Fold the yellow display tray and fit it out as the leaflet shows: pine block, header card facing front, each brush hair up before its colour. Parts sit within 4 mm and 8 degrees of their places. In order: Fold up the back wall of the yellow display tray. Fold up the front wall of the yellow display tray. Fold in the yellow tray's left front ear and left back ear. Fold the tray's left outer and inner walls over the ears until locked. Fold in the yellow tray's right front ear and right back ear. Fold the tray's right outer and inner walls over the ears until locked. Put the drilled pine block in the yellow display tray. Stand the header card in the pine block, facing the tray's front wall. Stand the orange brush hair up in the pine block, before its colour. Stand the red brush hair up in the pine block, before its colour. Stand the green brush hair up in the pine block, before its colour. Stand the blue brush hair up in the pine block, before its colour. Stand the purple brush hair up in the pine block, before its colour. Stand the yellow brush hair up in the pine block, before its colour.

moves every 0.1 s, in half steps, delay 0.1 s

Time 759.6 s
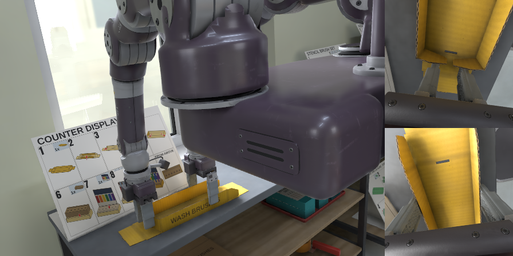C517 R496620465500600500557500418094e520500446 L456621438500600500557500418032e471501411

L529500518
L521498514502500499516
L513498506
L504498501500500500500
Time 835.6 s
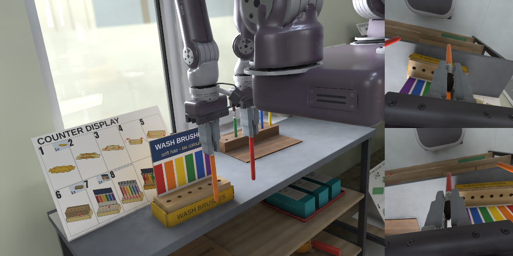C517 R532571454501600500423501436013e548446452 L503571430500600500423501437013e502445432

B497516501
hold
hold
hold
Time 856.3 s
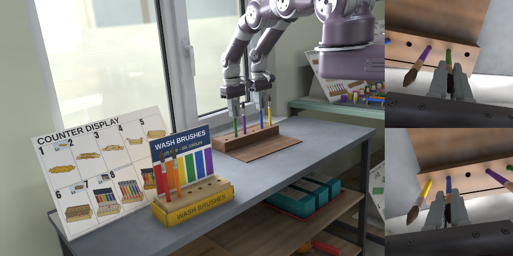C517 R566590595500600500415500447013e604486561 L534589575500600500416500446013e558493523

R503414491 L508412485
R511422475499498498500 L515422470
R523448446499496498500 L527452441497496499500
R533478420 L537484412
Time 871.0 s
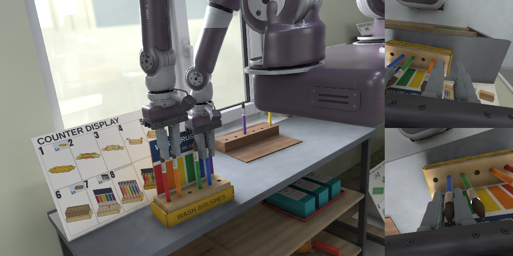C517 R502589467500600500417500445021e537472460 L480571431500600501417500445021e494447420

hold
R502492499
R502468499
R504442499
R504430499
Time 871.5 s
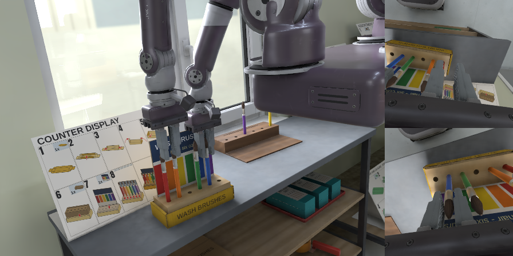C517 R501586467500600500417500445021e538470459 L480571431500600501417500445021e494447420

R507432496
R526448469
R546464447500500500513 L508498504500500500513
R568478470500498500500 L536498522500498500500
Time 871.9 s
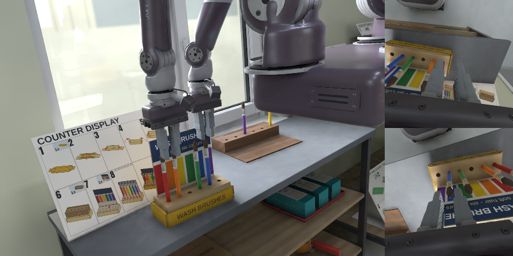C517 R504573464500600500417500445021e542457457 L480571431500600501417500445021e494447420

R584490506499496498500 L568498541500496500500
R589498534499496498500 L584498553501496502500
R587502548499496498500 L585498556501496502500
R585504548500496500500 L583498555500496500500
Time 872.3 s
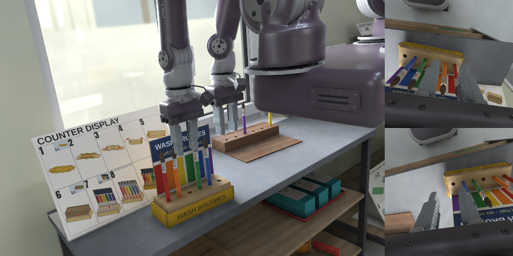C517 R520570463500600500418500443034e548449458 L492572438500600500418500443034e502446427

R585502548500496500500 L582498551499496498500
R583502549501496497500 L582500551502496499500
R585504548501496497500 L584500553502496499500
R585504548502494499500 L584498553502496499500
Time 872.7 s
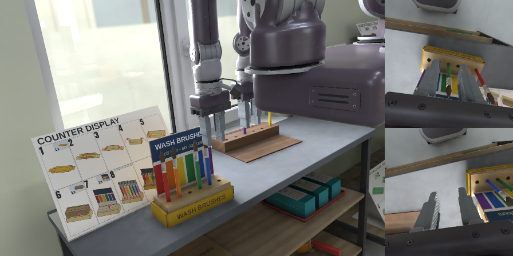C517 R538571474500600500420500440034e555446468 L509572450499600500420499440034e515446437

R578502546 L579498550502496499500
R549502528499498498500 L550500530
R516498510 L518498509501498497500
R498496501 L502498499
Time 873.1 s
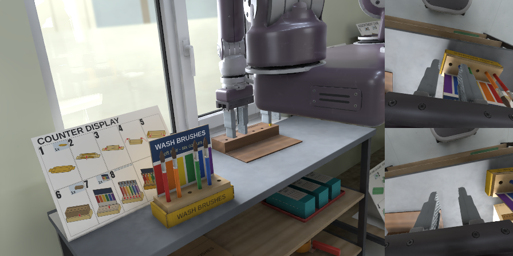C517 R554572483500600500422500438034e561445478 L525572460499600500422499438034e528447442

hold
hold
B501495500
B503485500
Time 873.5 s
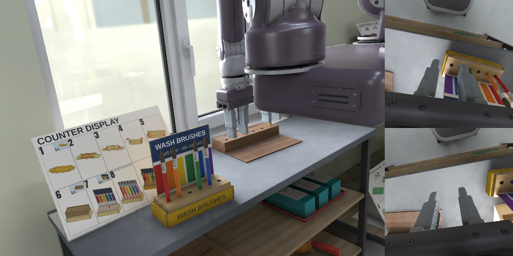C517 R554571483500600500422500438034e561445478 L524572460500600501422500437034e528447442

B505475500
B506466500
B508456500
B509449499
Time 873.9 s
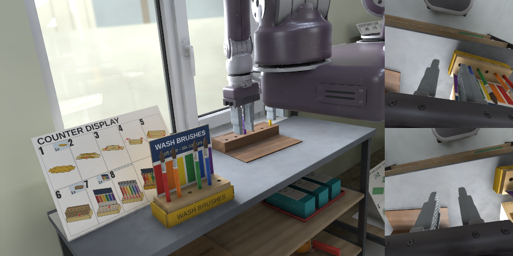C517 R560571491501600500422501438034e568445486 L531572468500600501422501437034e535447450

B510444499
B511440500
B512436500
B512435499
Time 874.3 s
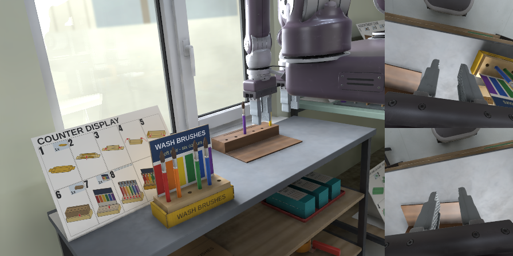C517 R577571510500600500422500438034e585445505 L548572487500600501422501437034e551447469

B512435499
B511439499
B510442499
B510447500
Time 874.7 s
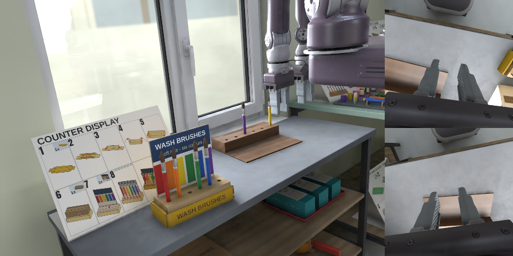C517 R596572533500600500422500438034e604445526 L567572509500600500422500438034e570447491

B509455500
L497498497500500500500 B507463500
B505473500
B503482500
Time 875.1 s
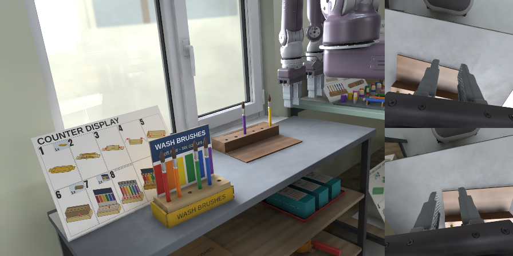C517 R610572548500600500422500438034e617445542 L581572525500600500422500438034e583447507

hold
hold
hold
L499500498
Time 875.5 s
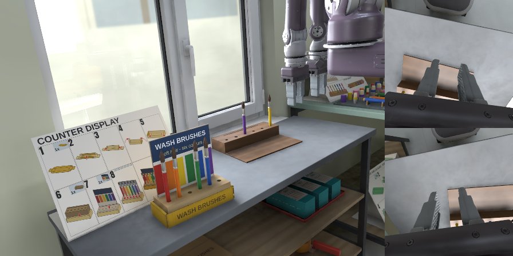C517 R613571551500600500422500438034e620445545 L584572528500600500422500438034e587447510

hold
hold
hold
hold
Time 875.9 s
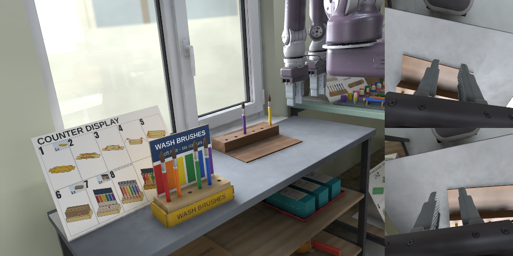C517 R613572551500600500422500438034e620445546 L584572528500600500422500438034e587447510

hold
R478510528500502500500 L476508531500502500500
R456520560500504500500 L451520564500504500500
R449526571500506500500 L440524576500506500500
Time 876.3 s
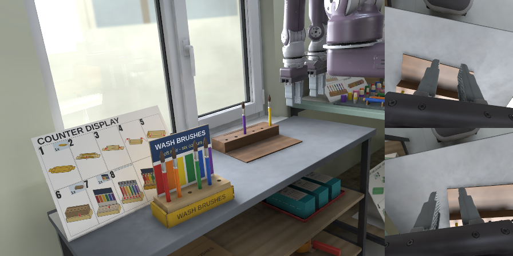C517 R611572554500600500421500438034e620446547 L582572531500600501421500438034e585449511

R447526572500506500500 L440524576
R451524568500506500500 L442522573501504502500
R452522566503506501500 L444520573501506502500
R450522567 L444522573503506501500
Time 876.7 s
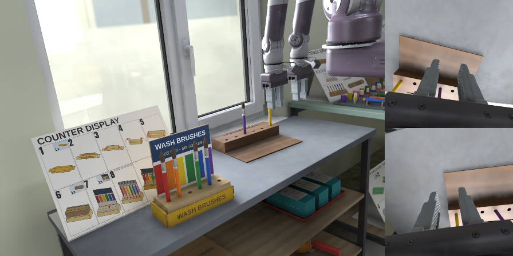C517 R599578570501600499419500442034e617455555 L569578548500600500419500441034e577459518

R448524567503504501500 L442522575503504501500
R449524569503506501500 L440522576501504502500
R453522563501506502500 L445522570501506502500
R472512538 L467512540
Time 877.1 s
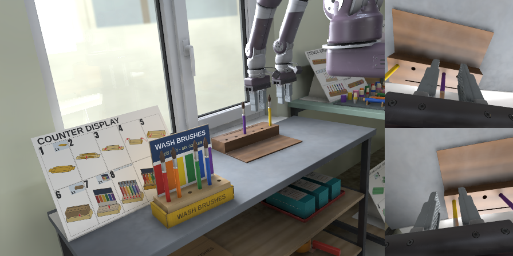C517 R587584585501600500416500445034e614467561 L556583565500600499417500445034e571472523

L491502511
R501496497
hold
hold
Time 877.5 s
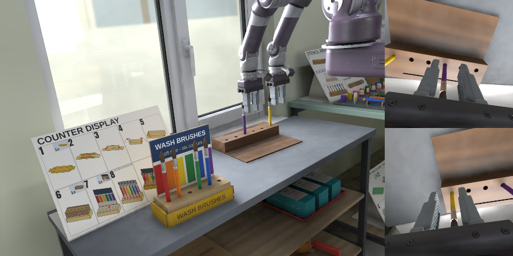C517 R584586590500600500416500446034e614471563 L552585570500600500416500446034e569478525

hold
R497500499 L497500499
L497500499
hold
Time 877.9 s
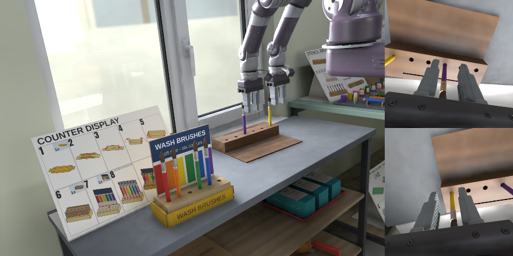C517 R583586590500600500416500446034e613472563 L551585571500600500416500446034e569478525

R501498497
hold
hold
R485514524502502499500 L488514523
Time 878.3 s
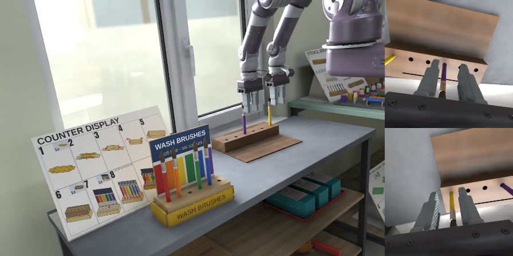C517 R583586590500600500416500446034e613472563 L551585571500600500416500446034e569478525

R472528549 L476528548499500498500
R469526554 L469526554
R472512545 L472514545
R485502524 L486502521
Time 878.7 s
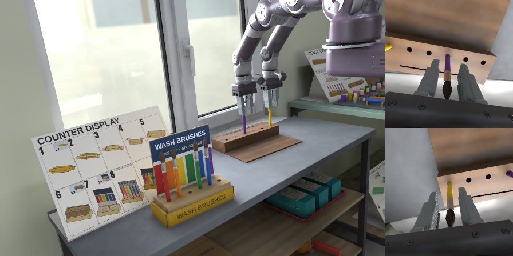C517 R577591600501600500415501447034e613482566 L546590580501600499416500446034e567492527

hold
L501496497
R503498497500500500475 L501498497503500501475
hold
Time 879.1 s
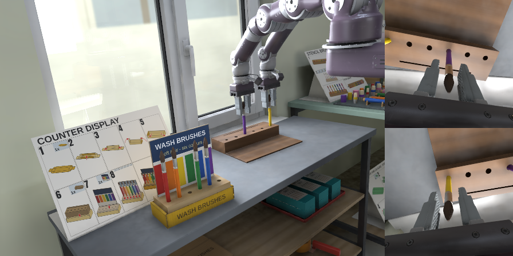C517 R576591602500600500415501447034e613485566 L545590582500600500416500446034e567497527

hold
R499498498
hold
hold
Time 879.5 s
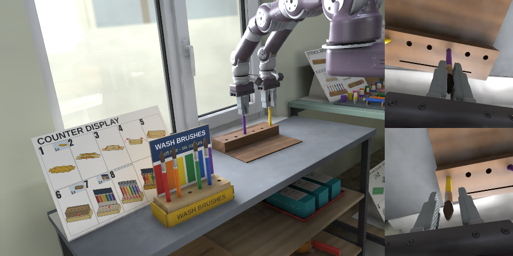C517 R576591602501600500415500447034e613486566 L545590582500600500416500446013e567496527

hold
hold
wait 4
R503496497 L503496495
R504496494 L504496494
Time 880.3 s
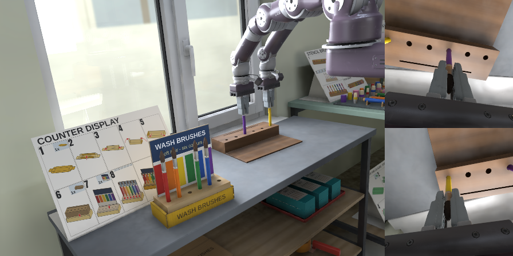C517 R576591602500600500415500447013e613486566 L545590582500600500416500446013e567496527

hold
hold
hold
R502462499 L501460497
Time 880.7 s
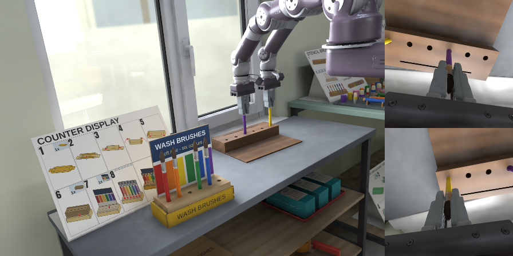C517 R577591601500600500415501447013e613485566 L545590582500600500416500446013e567495527

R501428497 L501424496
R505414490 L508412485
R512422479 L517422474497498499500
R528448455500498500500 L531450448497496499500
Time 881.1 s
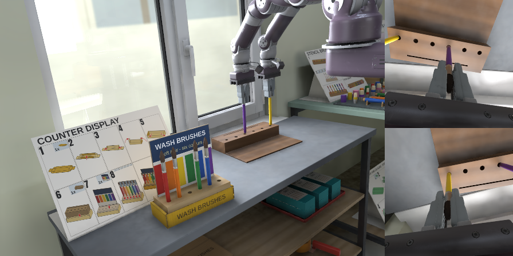C517 R577577600500600501415500447013e614474565 L546575580500600501416500446014e567482526

R544478429500496500500 L548482421
R552492414499496498500 L557494408500496500500
R553496411499496498500 L558496408
R551496412497494499500 L558496408497496499500
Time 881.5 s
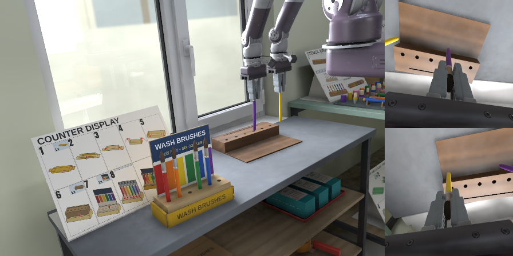C517 R587572585500600501417501445013e616459559 L556572564500600501418500443013e571464520

R552496414497494499500 L557498408497496499500
R554498413 L557498408497496499500
R553498411500496500500 L557498408497496499500
R553498411500496500500 L557498408499496498500
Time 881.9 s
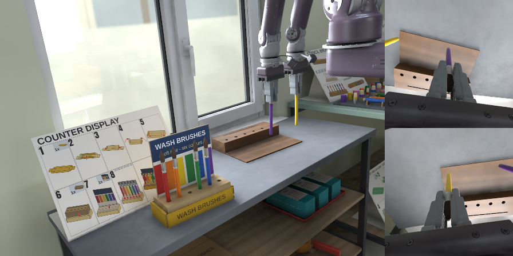C517 R598572566500600501419501442013e618450551 L568571544500600501419500441013e577453514

R554498413497496499500 L558498408499496498500
R552496414497494499500 L557498410499496498500
R548496419 L553500416498496501500
R531498448500498500500 L533500445498498501500
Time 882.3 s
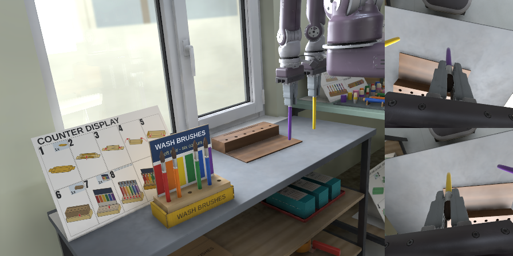C517 R609571548500600500421500439013e619445542 L581571524500600501421501438013e583447508

hold
hold
hold
hold
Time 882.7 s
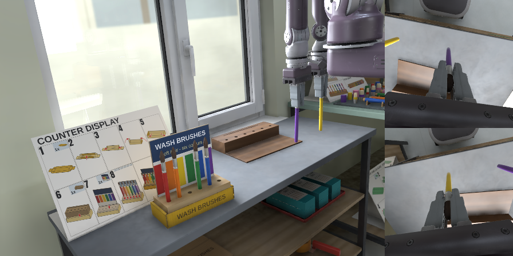C517 R612571544500600500421500438013e619445539 L583572520500600500422500438013e586446507

hold
B500502500
R501500497 B498509500
Re513502489 B496520500
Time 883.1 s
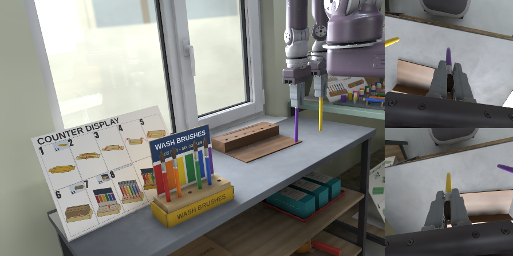C517 R612571543500600500421500438013e619445539 L583571520500600500422500438013e585446507

B494530500
Re512500492 B492539500
B491547500
B490554500
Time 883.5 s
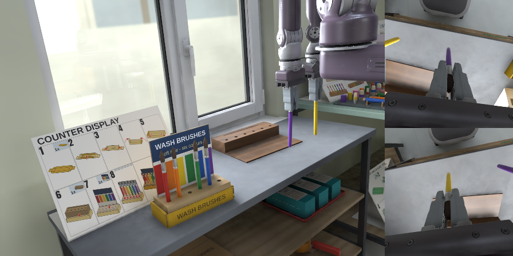C517 R602571532500600500421500438013e611445529 L573572508500600500422500438013e577446497

B488559500
B487562500
L501498496 B487564500
Re512500492 B487564501
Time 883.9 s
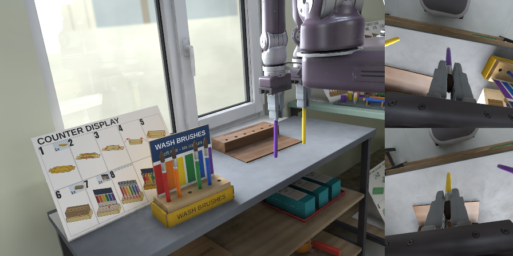C517 R585571511500600500421500438013e594445509 L556572488500600500422500438013e560446477

B487563501
B488559500
Re512500492 B490555500
Re512500492 B491549500
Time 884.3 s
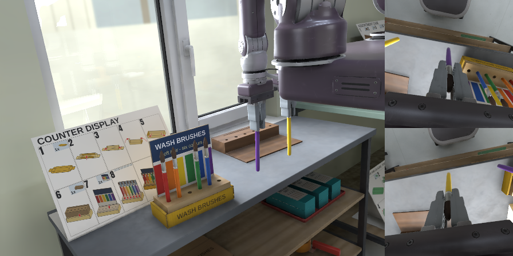C517 R566571489500600500421500438013e576445488 L537572466500600500422500438013e542446456

Re513500494 B492540500
Re512500492 B494531500
R507498502 B496522500
Re513500489 B497512500
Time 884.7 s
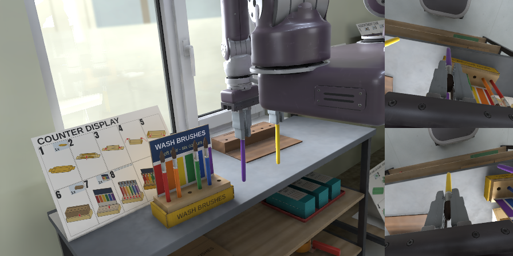C517 R555571476500600500421500438013e564445474 L526572453500600500422500438013e530446442

Re511504490
Re511504490
Re511504490
Re511504490
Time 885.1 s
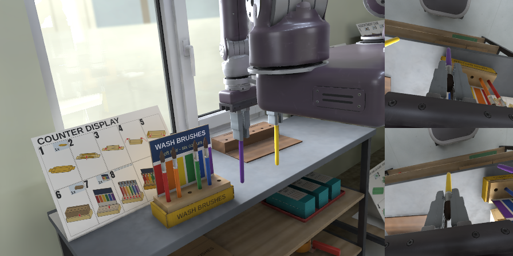C517 R555571475500600500421500438013e562445471 L526572452500600500422500438013e528446439

Re512504492
Re512504492
Re512504492
Re512504492
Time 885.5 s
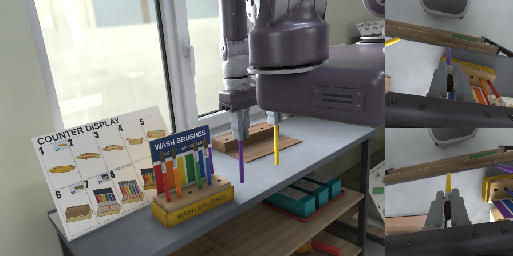C517 R554571475500600500421500438013e562445471 L526572452500600500422500438013e528446439

Re512504492
Re512504492
R501498497500500500500
hold
R492500502500504500500 L489498510500502500500
R476504512500512500500 L464498533500508500500
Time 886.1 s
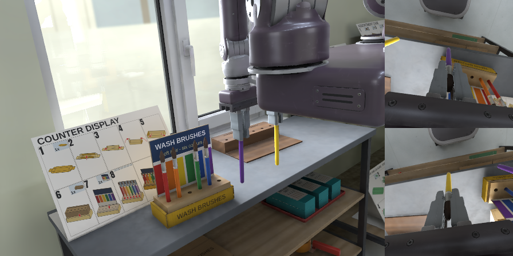C517 R555571475500600500421500438013e562445471 L526572452500600500422500438013e528446439

R475504514500514500500 L446498549500510500500
R488502508 L443500552501510502500
L448502555501508502500
R501498497 L454502559
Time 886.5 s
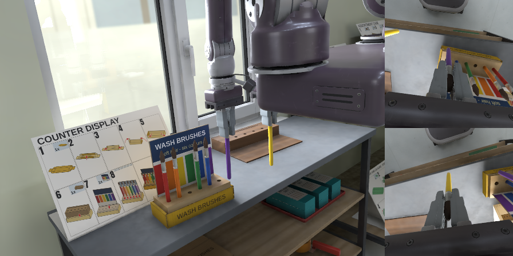C517 R550572478500600500417500444013e561446472 L516572461501600500418500443013e522448441

L467502548
L486502521
hold
hold
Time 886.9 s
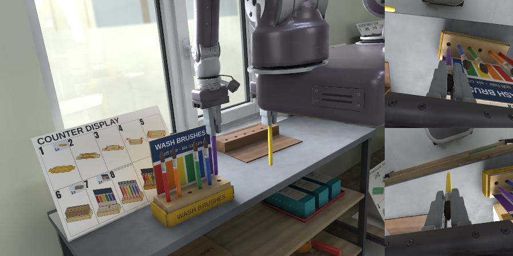C517 R550572478500600500417500444013e561446472 L508572471500600499417500444013e518452444

hold
L503512497495500497500
L506526498491500492500
L504530499
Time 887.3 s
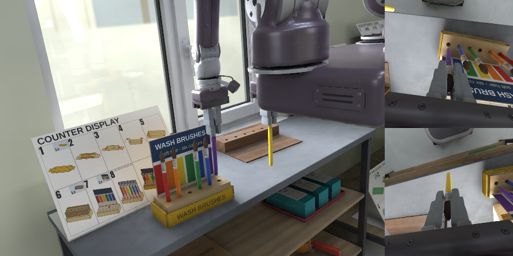C517 R550572477500600500417500444013e561446472 L508573471501600498417500444013e518453445

L501524497
L503512497500500500500
hold
L501498497
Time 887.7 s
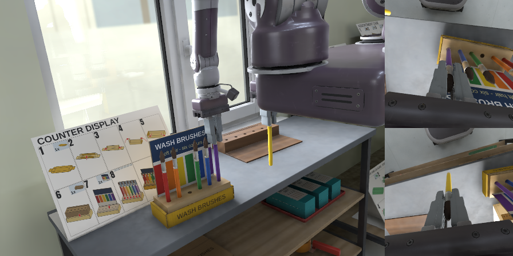C517 R550572478500600500417500444013e561446472 L509579471504600496417501444013e516458447

hold
hold
hold
L500498500
hold
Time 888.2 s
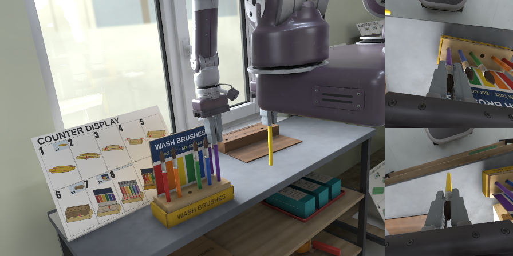C517 R550572478500600500417500444013e561446472 L509579471504600496417500444013e516458447

hold
L502500499
hold
hold
L501522497
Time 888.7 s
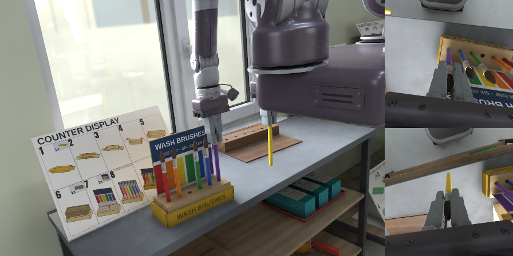C517 R550572478500600500417500444013e561446472 L509579471504600496417500444013e516458447

L501544497
L500540500
L502522499501500502510
L501508497501500502508
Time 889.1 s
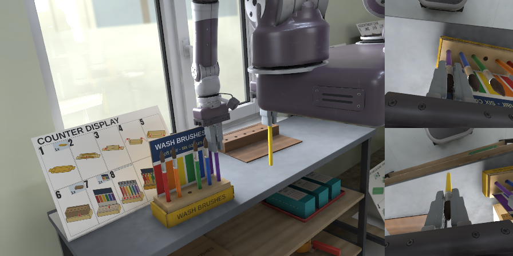C517 R550572478500600500417500444013e561446472 L509586471504600495417500444013e515464450

hold
hold
hold
hold
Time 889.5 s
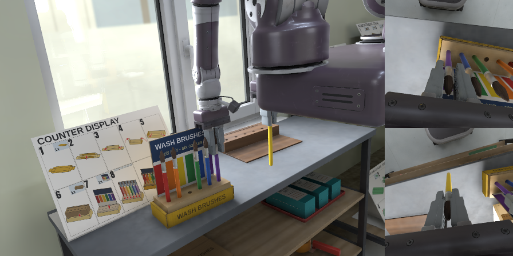C517 R550572478500600500417500444013e561446472 L509587471503600495417500444021e515465450

L502468499
L502438499
L502428499
L504432492
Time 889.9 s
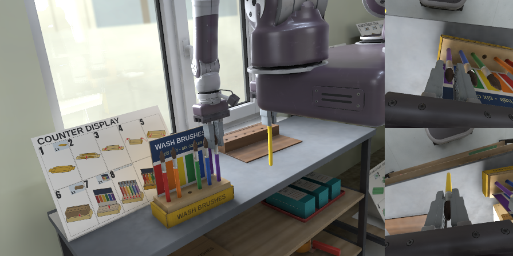C517 R550572478500600500417500444013e561446472 L509583471503600496417500444021e516460448

L521446466504500501500
L531462440508500504500
L501478426506500504500
R494498494 L463490426503500503500
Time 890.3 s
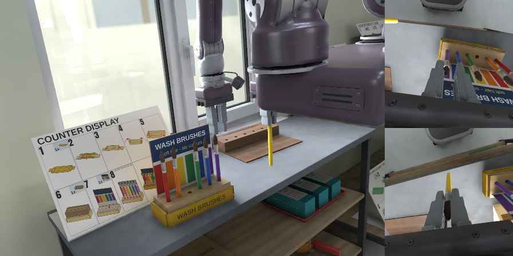C517 R550572478500600500417500444013e561446472 L512569464501600499417501444021e520447440

R457498476 L438500432
R419498459 L427504437
R406500449 L423504437
R404498445 L425504436
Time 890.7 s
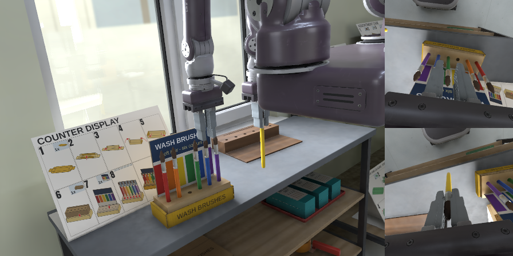C517 R541572473500600500417501444013e557447466 L501569449500600501417501444021e510445432

R404498445 L425504436
R405498447 L425502438
R405498447 L425502438
R406498449 L425504438
